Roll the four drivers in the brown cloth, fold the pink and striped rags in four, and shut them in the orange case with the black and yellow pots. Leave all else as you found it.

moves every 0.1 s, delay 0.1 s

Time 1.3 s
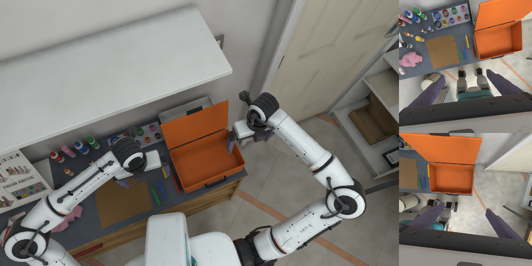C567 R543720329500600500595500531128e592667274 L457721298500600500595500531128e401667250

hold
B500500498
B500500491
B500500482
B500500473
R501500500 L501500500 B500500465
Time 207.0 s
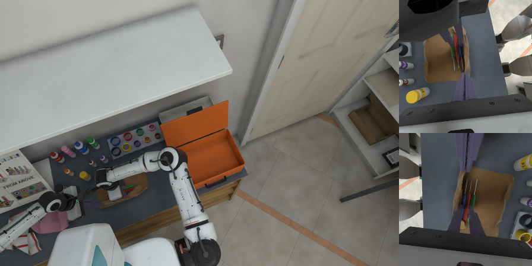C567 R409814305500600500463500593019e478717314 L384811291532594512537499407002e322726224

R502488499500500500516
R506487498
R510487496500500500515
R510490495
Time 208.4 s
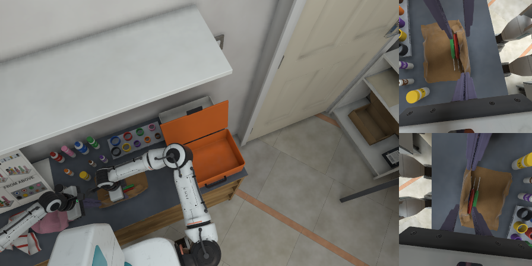C567 R413807303500600500463500593040e482712315 L384811291532594512537499407002e322726224

R491512496500500500495
R494512498
R497511499
R499510499
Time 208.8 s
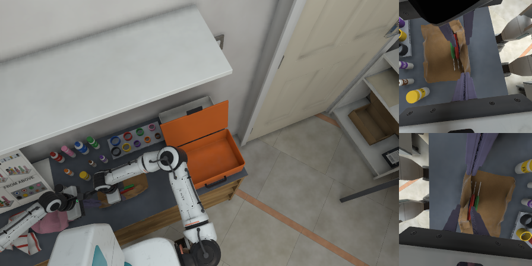C567 R410812301500600500463501593032e477715314 L384811291532594512537499407002e322727224

R499509500
R499508500
R500507500
R500504500
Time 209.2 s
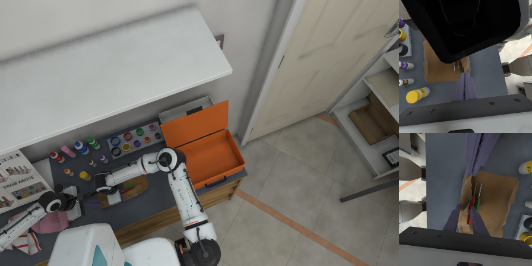C567 R409816301500600500463500593032e476718313 L384811291532594512537499407002e322727224

R500502500
hold
hold
hold
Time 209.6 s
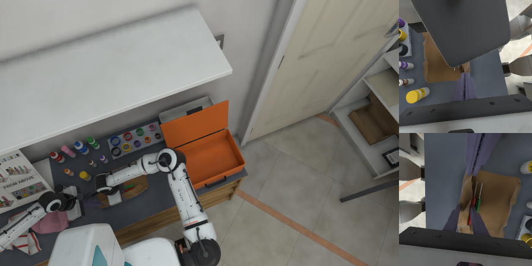C567 R409817301500600500463500593032e476719313 L384811291532594512537499407002e322727224

R500500500500500500496
hold
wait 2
R500500501500500500495
R499500502
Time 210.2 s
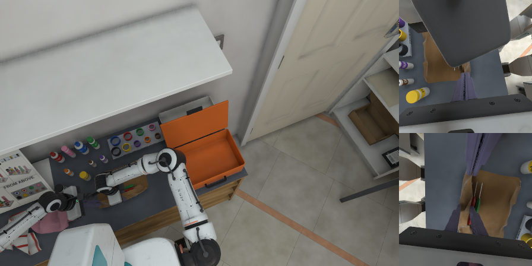C567 R409817301500600500463500593028e476719313 L384811291532594512537499407002e322727223

R499500502500500500494
R499500502
R499500503500500500496
R499500503
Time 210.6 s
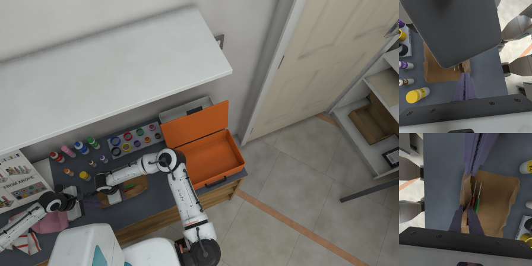C567 R409817302500600500463500593017e476719313 L384811291532594512537499407002e322727224

R499500503500500500496
R499500502
R499500502500500500497
R500500503
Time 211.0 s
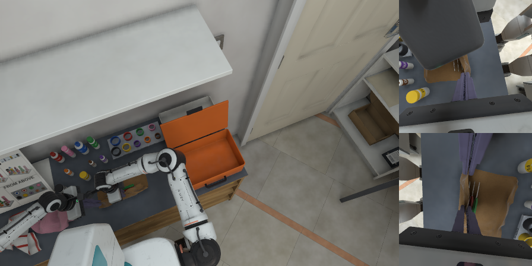C567 R408817303500600500463500593008e476719313 L384811291532594512537499407002e322727224

R500500503
hold
R499500501500500500497
hold
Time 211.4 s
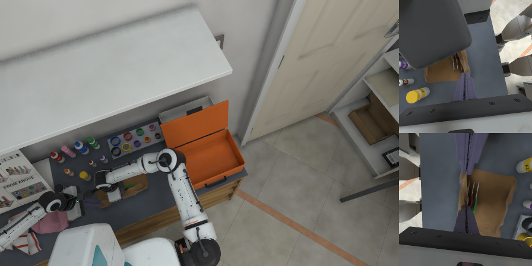C567 R408817304500600500463500593003e476719313 L384811291532594512537499407002e322727224

R500500500
R501500499500500500504
R500500500
hold
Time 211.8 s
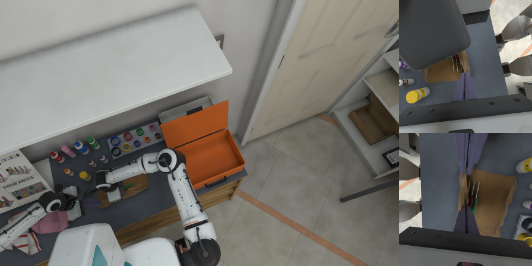C567 R408817304500600500463501593003e476719313 L384811291532594512537499407002e322727224

R500500500
hold
hold
hold
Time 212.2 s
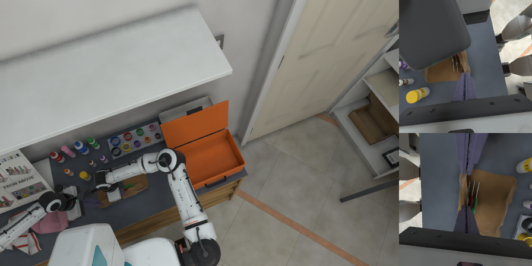C567 R408817304500600500463500593003e476720313 L384811291532594512537499407002e322727224

R500498500
R500496500 L500499500
R500494500499500500500 L500498501
R500492500
R500492500499500499500 L500498502
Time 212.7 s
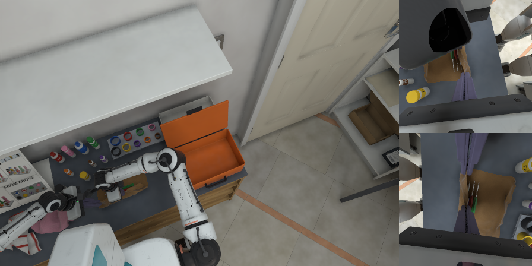C567 R408816304500600499463501593003e476719314 L384811291532594512537499407002e322726224

R500492500499500499500 L499498502
R500492500498500499500e499494499 L499497502
R500492500 L499497503
R500492500498500499500 L499497503498500499500
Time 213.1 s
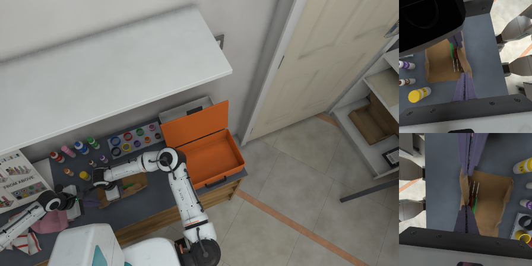C567 R408812304501600497463503593003e477717313 L384810292532594512537499407002e322726224

R500492501497500499500 L499497503495500498500
R499493503496500499500 L499497504494500498500
R498494504496500499500 L499497505495500498500
R499496504496500499500 L498498506495500498500
